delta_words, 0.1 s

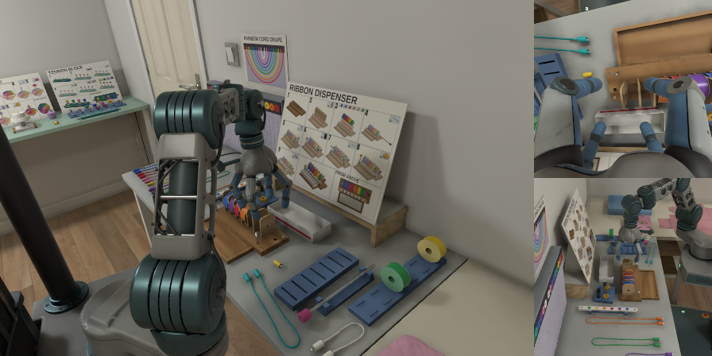R -57 485 788, 6 99 -10, 28 8 96, 97, tips 0 -58 157, 58 0 157, 0 58 157, -58 0 157. Base. Camera 605, -4 46 89, 100 9 0

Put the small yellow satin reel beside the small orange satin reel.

R right 38 down 2 near 60 cw 12 open 1t500500500i500500500m500500500r499500500 B500500500
